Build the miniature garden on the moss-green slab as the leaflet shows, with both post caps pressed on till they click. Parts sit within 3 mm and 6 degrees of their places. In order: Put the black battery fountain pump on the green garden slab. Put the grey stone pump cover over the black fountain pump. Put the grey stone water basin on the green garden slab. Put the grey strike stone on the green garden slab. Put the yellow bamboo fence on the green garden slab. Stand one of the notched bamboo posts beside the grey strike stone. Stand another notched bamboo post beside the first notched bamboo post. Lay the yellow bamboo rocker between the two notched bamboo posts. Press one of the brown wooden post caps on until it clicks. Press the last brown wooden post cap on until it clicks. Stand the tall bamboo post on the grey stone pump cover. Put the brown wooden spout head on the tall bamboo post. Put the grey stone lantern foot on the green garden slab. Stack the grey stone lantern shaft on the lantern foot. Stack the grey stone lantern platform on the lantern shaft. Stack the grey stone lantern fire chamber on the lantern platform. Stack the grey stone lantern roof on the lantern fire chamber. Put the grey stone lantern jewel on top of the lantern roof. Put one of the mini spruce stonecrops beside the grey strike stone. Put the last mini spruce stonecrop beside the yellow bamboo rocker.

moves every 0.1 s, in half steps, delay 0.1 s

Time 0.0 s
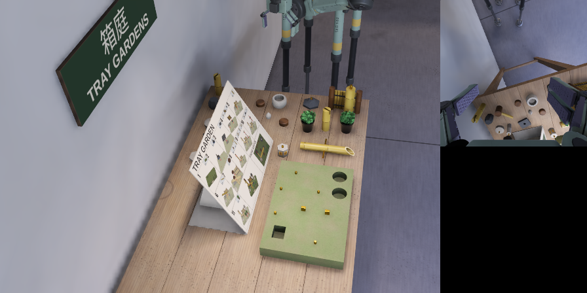C544 R535759671500600500583500444120e616736683

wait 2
B501503500
B503506500
B504509500
B505511500
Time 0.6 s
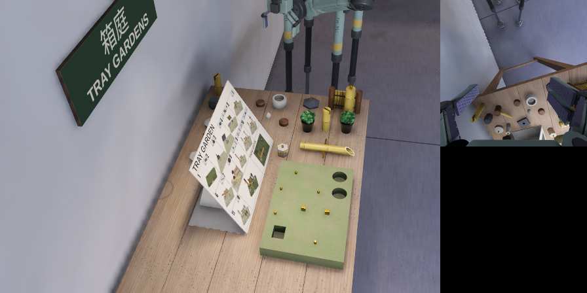C544 R536759669500600500583500444120e617736682

B506513500
B507516501
B508519501
B509521500
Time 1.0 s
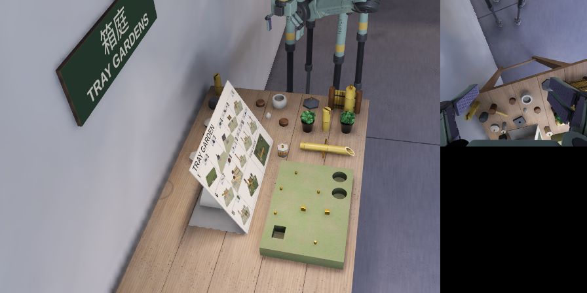C544 R540759663500600500583500444120e620736676

B511523500
B512526500
B513528501
B513530501
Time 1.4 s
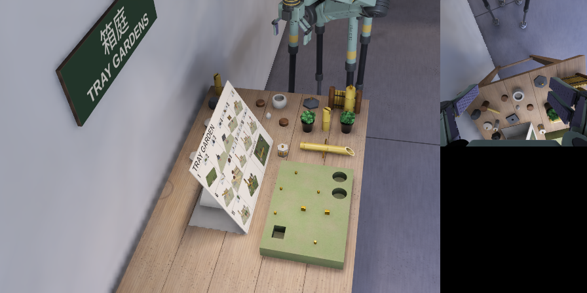C544 R546759653500600500583500444120e626736667

B514532501
B515534500
B516536500
B517537501
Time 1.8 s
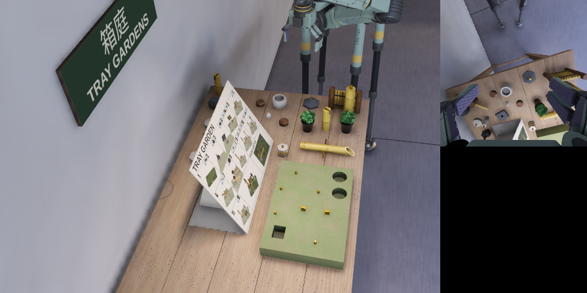C544 R555758640500600500583500444120e635736654

B517538501
B518540501
B519541501
B520543501
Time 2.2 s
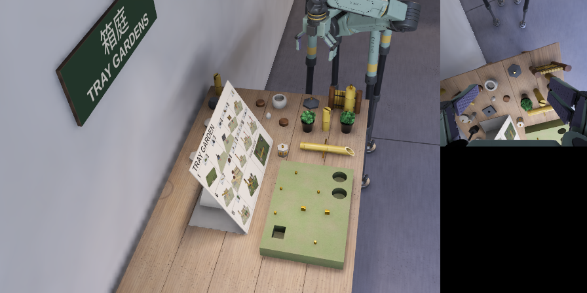C544 R565758623500600500583500444120e645736638

B519544500
B519544500
B520544501
B520544501
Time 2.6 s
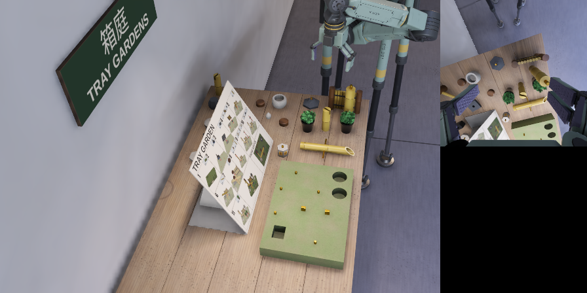C544 R577758605500600500583500444120e656736620

B520545501
B520546501
B520545501
B520545501
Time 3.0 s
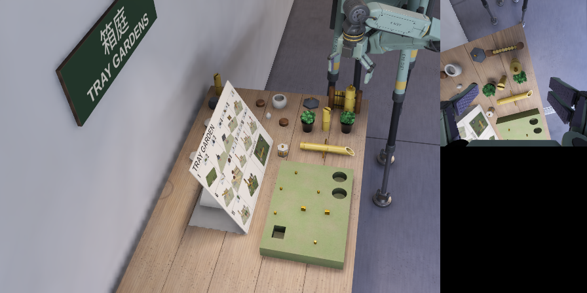C544 R589759587500600500583500445120e668736602

B520544501
B520543500
B520543500
B519543501
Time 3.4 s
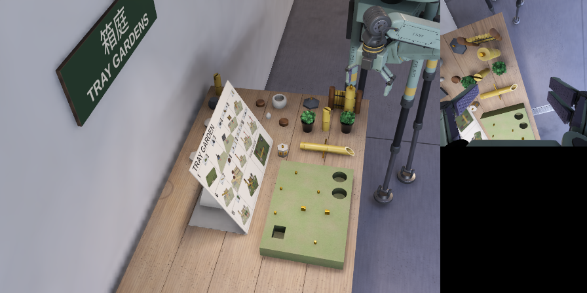C544 R600758568500600500583500445120e680736584

B518541501
B517539501
B517538501
B517537501
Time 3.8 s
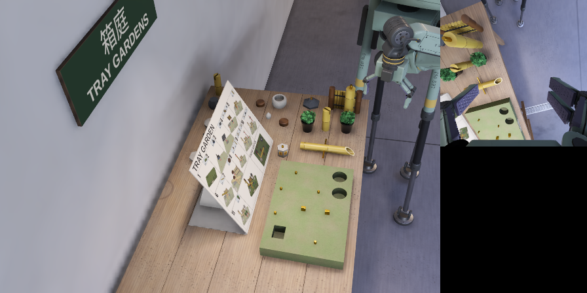C544 R611758552500600500584500445120e691736567

B516536500
B515534500
B514531501
B514529501
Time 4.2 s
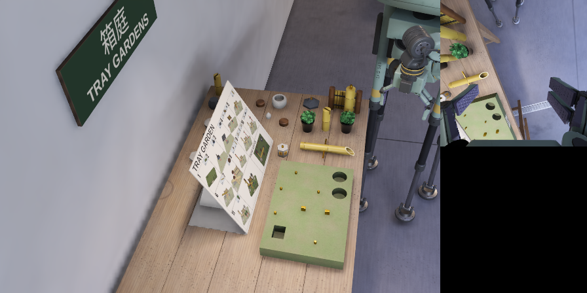C544 R621759537500600500584500445120e700736553

B513527500
B511526500
B510523501
B509521501
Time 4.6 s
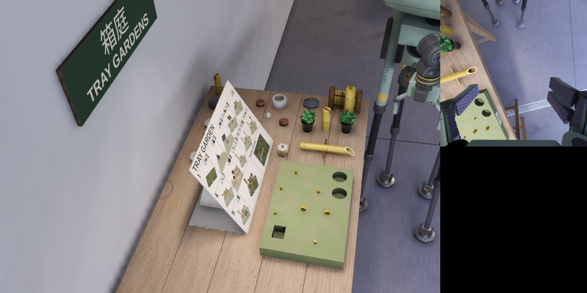C544 R628759526500600500584500445120e708736541

B508519500
B507515500
B506513500
B505511500
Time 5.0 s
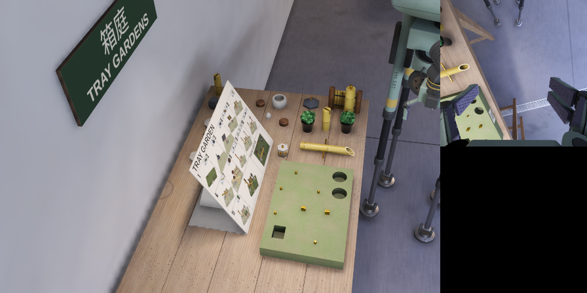C544 R633759519500600500584500445120e713736534

B504508500
B502505500
hold
B503502496
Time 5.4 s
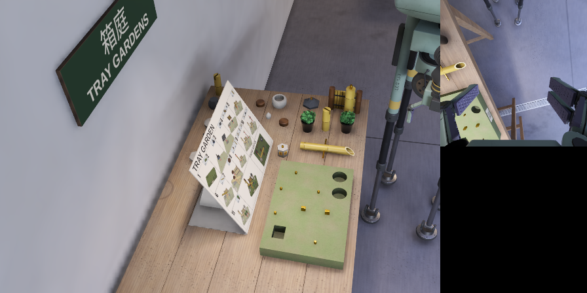C544 R634759516500600500584500445120e715736530

B508507488
B516514476
B523520465
B530525455
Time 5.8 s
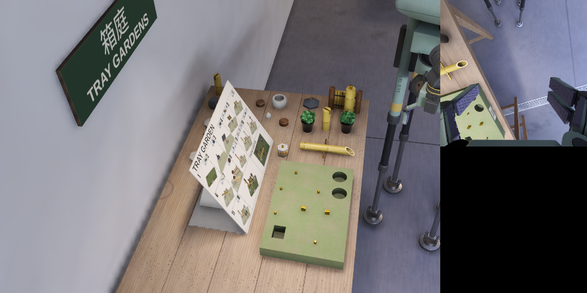C544 R629758513500600500581500441120e711736525

B535529446
B540532439
B543534435
B547537430
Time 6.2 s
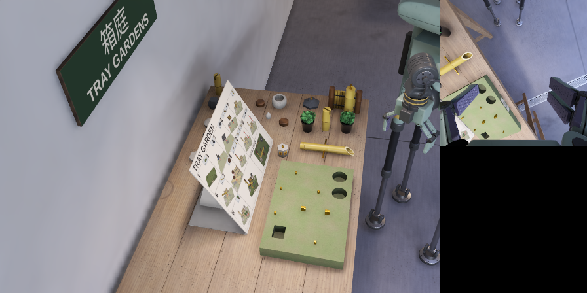C544 R610758505500600500570500428120e695736504

B547537429
B546537431
B545536432
B543534436
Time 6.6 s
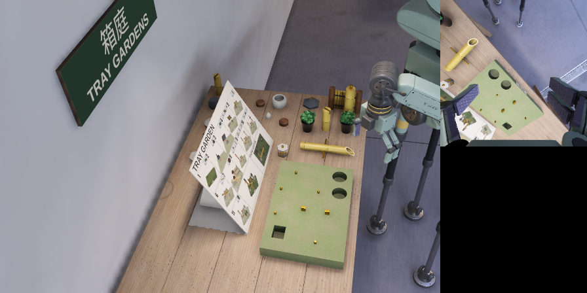C544 R584758500500600500553500415120e667736481

B537530443
B532526451
B527522459
B520516470
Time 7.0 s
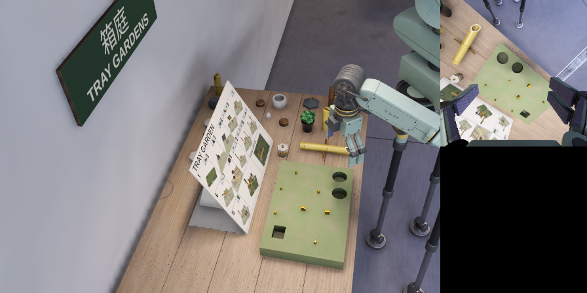C544 R563758500500600500538500407120e640736467

B512511480
B505505491
hold
hold
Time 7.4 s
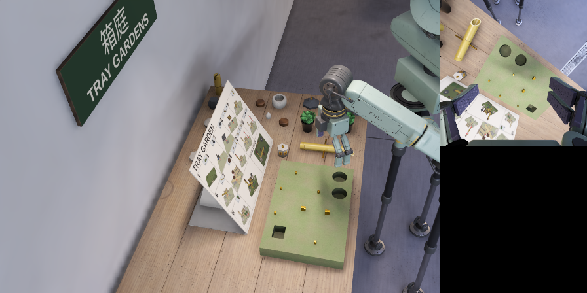C544 R557759501500600500533500406120e629736463

hold
hold
R500500500500500500460
R500500500500500500460
R500500500500500500460
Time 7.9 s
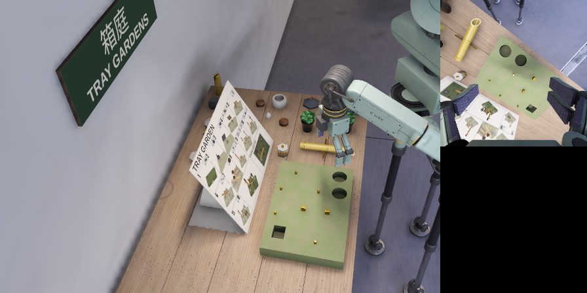C544 R557759501500600500533500406120e630736463

R500500500500500500460
R500500500500500500460
R500500500500500500460
R500500500500500500460
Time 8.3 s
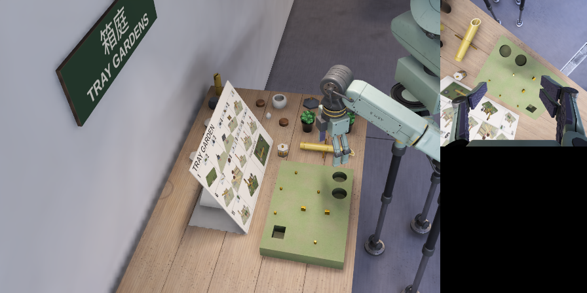C544 R557759501500600500533500406093e630736463

R500500500500500500460
R500500500500500500466
hold
hold
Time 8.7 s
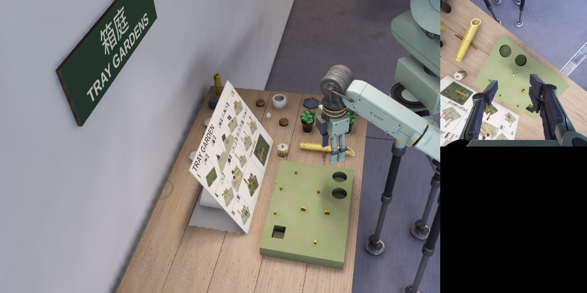C544 R557759501500600500533500406056e630736463

hold
hold
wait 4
R500498500
R498498501
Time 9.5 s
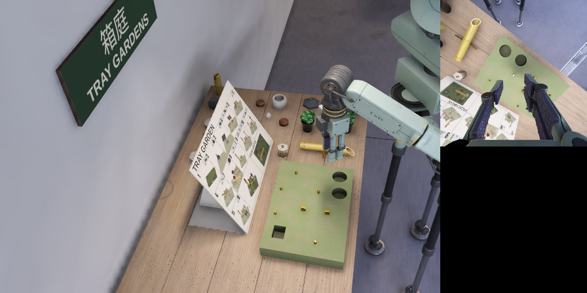C544 R557759501500600500533500406040e630736463

R493502513
R485508530
R474512554500498500500
R462514578e450468517
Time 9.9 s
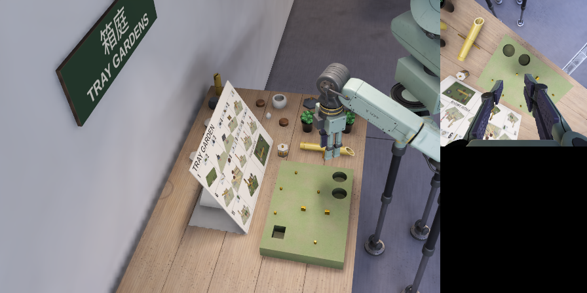C544 R555759505500600500533500406040e627735463

R452516594500496503500e437458527
R448518602498496504500e416472525
R447518605500496503500e390498522
R446518606500496503500e380512525
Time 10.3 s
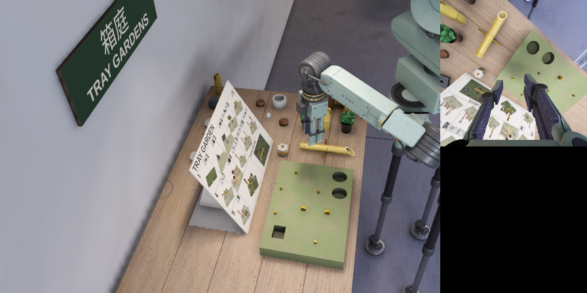C544 R545763526499600499536499407040e613728468

R443518606501494504500e378516535
R444518607501494504500e387508548
R444520607499494506500e389512556
R447520605499494506500e398510565
